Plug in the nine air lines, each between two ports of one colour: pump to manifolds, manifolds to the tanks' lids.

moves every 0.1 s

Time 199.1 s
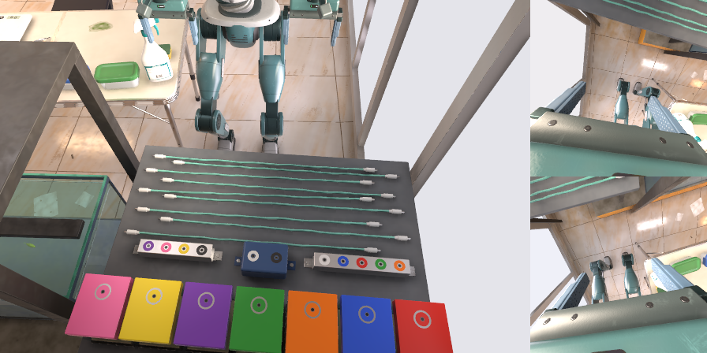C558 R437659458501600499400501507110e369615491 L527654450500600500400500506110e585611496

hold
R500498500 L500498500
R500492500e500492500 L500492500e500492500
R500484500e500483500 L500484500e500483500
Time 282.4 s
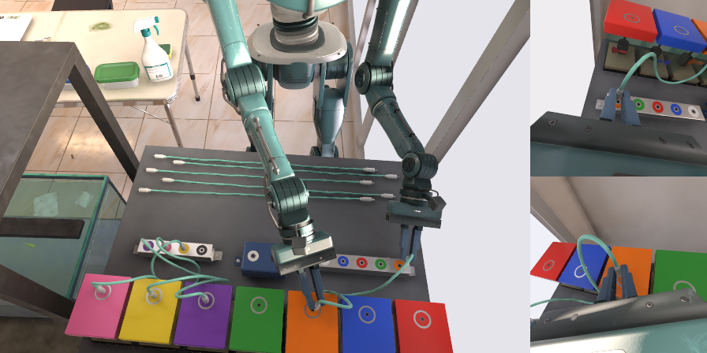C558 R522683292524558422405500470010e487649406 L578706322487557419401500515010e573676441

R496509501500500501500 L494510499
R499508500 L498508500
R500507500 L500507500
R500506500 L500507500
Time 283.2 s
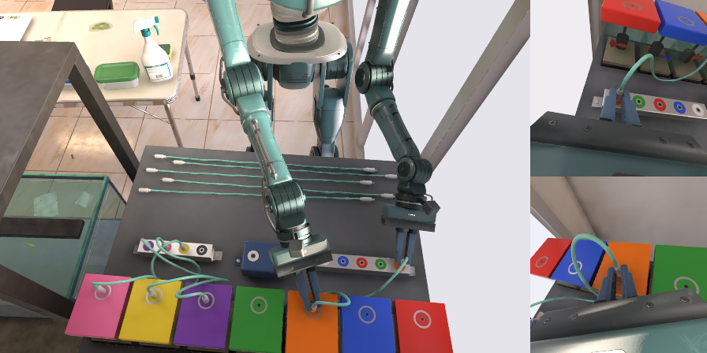C558 R522687292524556421405499470010e486649406 L577710322487557419401499515010e573675440

R497528502506500502500 L499525503506501500500
R497534502508500502500 L499531504507501500500
R496539503509501502500 L499535505509501500500
R496542503510501503500 L499538505510501500500
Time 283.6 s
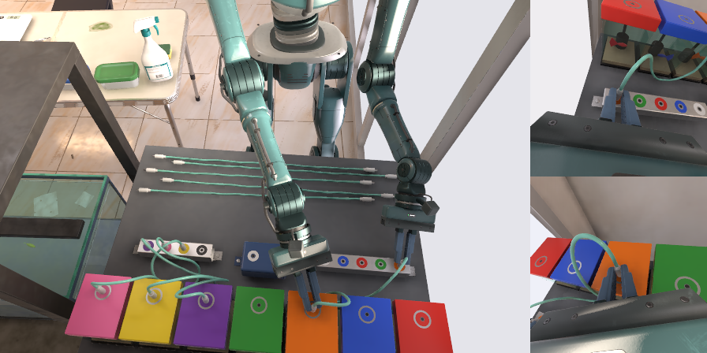C558 R522687292525556421405500470010e486646405 L577712322486556418401499516010e574675440

R496543504 L499537505
L499535506510501499500
R495537505510500502500
R496536504 L499533505
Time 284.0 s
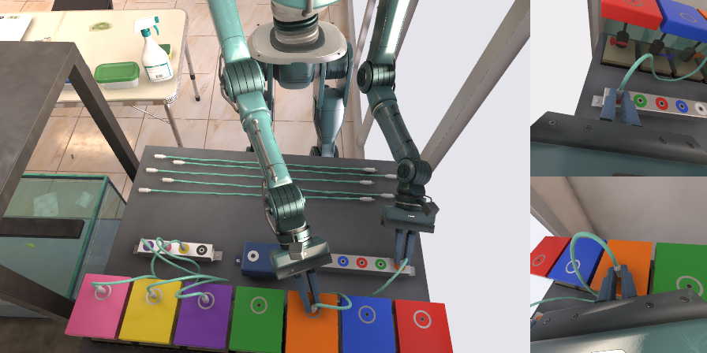C558 R522689292525557422405500470010e486645404 L577712322487556419401499516010e574675440

R497526503507500502500 L499525504507500499500
R498515503504501502500 L499515502505500499500
R499504502502501501500 L500506501503500499500
R500496501500500500500 L500498499501500499500
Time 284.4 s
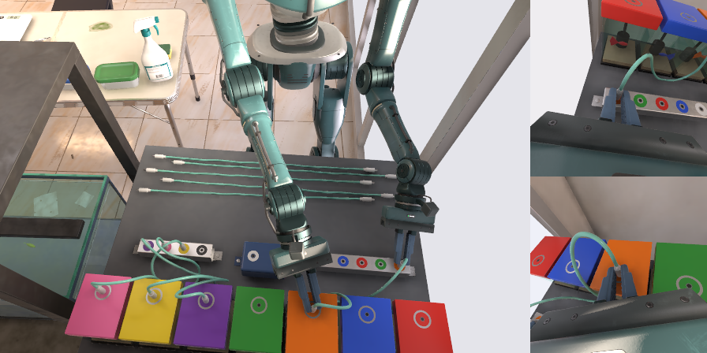C558 R522689292524557421405499470010e486649406 L577712322487556419401499515010e574676441

R500494501 L500496499500500500500
R500493501
hold
hold
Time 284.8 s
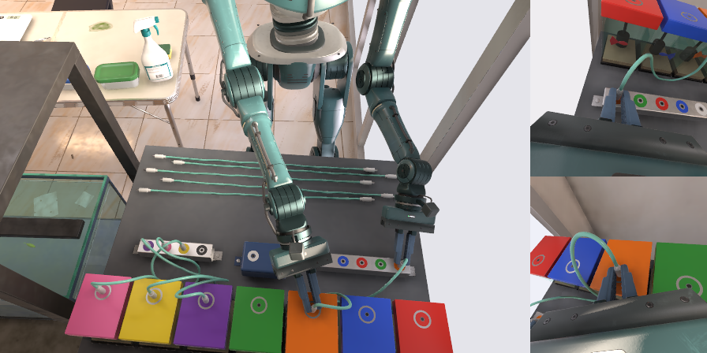C558 R522689292524557422405499470010e486650407 L577712322487557419401499515010e573676441

R500498501500500500500 L500499501500500500500
hold
hold
hold
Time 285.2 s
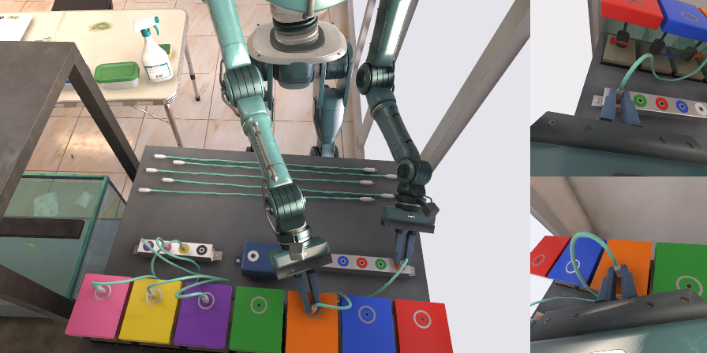C558 R522689292524557422405499470010e486649406 L577712322487557419401499515010e574676441

R500499501
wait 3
R500499501500500500512 L500499501500500500512
hold
hold
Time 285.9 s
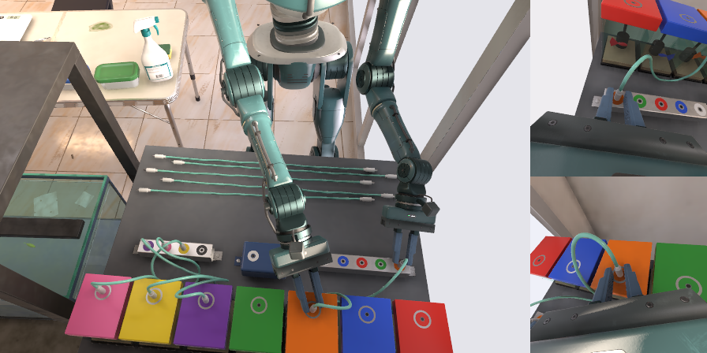C558 R522688292524557422405499470022e486649406 L577711322487557419401499515022e573676441

R500501500
L500502500
L500501499499500500500e509501502
Le523503503
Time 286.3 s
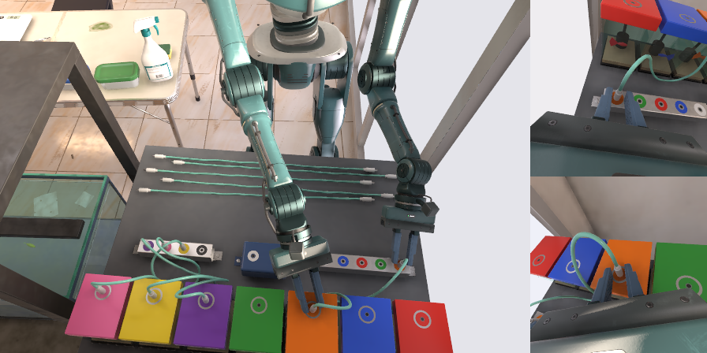C558 R522688292524557422405499470022e486649406 L577711322487557419401499515022e575676441

L500500500e533502503
Le536500501
L499500500e536497499
L499500500e535495497
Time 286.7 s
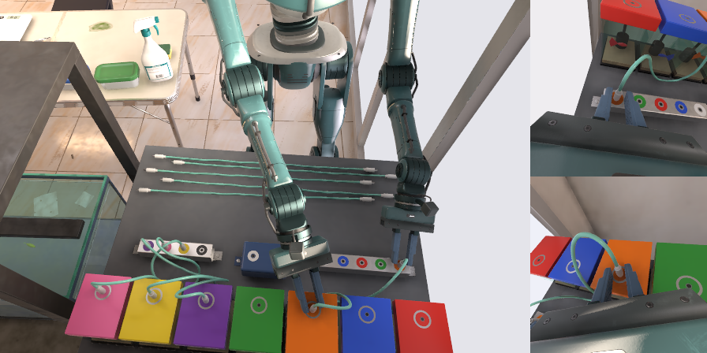C558 R522688292524557422405499470022e486649406 L577711322488557419401500515022e589676442

L499500500e534493495
L499500500e533490494
L499500500e531488492
Le529487491
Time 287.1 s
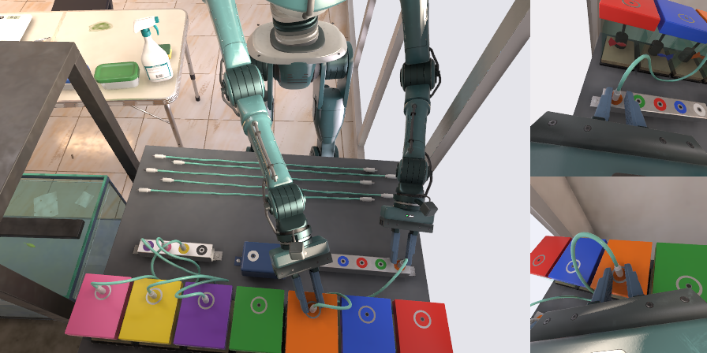C558 R522688292524557422405499470022e486649406 L577711322488557419401500515022e602672440

L499500500e528485490
L501500499
hold
hold
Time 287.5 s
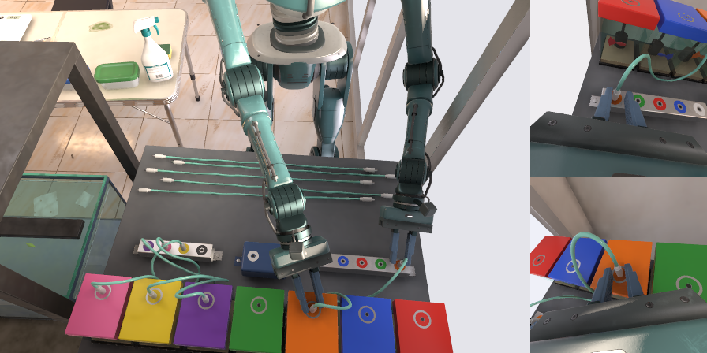C558 R522688292524557422405499470022e486649406 L577712322488557419401500515022e604672439

hold
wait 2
Le494503502
L500500500e484507505
Le478509507
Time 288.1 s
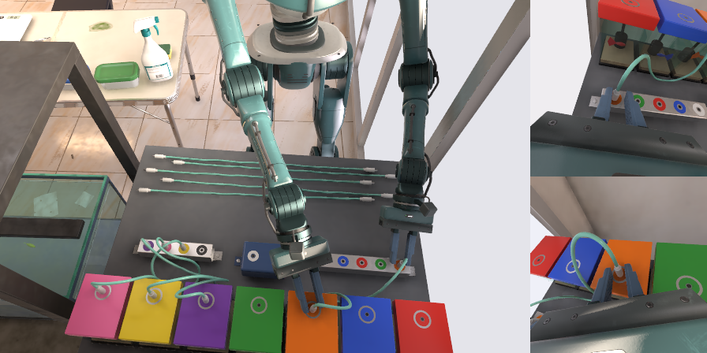C558 R522688292524557422405499470022e486649406 L576711322487557419401499515022e601673440

L501500500e476508506
Le475507505
Le477505504
L501501501
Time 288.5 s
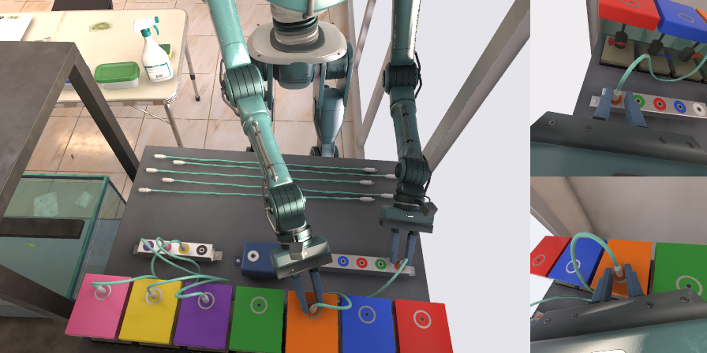C558 R522688292524557422405499470022e486649406 L576711322487557419401499515022e591676442

L501500500500499500500
L500500500
hold
hold
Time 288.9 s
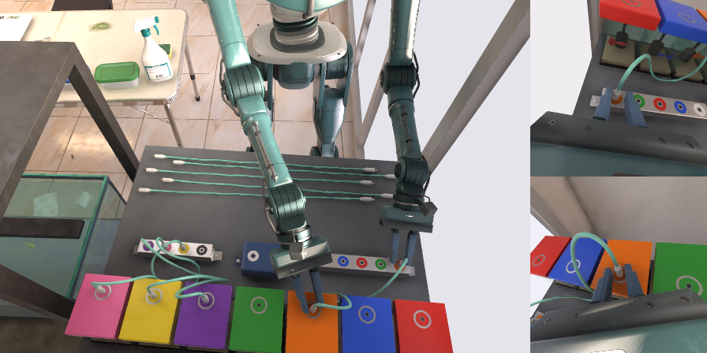C558 R522688292524557422405499470022e486649406 L577711322488557419401499514022e590676442

R497493510 L503492511
R492487521501499501500 L503483523501501499500
R484484532504496505500 L492473528503504495500
R478483536507494509500 L478467525505507492500
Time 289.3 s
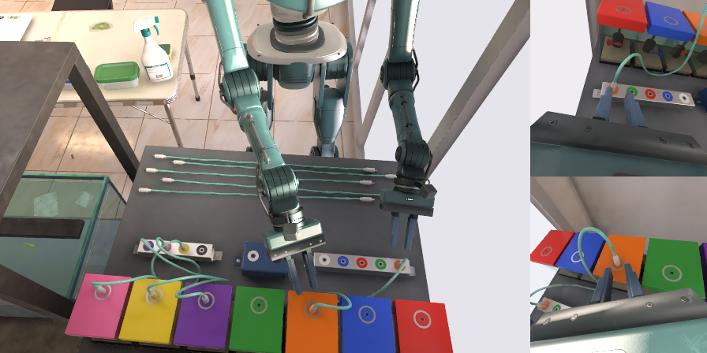C558 R517683301524561425406496467022e484658413 L575703331487559421402503518022e591678448

R472486538509492511500 L473471521507509489500
R471488539509491512500 L473480518509511487500
R470488539510491512500 L477488515509512486500
R469488538510491512500 L482494514509512487500
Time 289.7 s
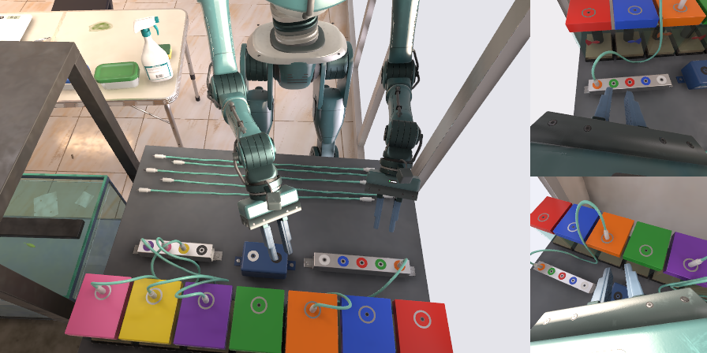C558 R504677317521574436412486455022e475665419 L564695338488571431408518534022e591677446

R467491537510491513500 L485500514509511487500
R465494537511491513500 L487502513509511487500
R462498536511491513500 L488504513509511487500
R460503535511491512500 L490505513509511487500
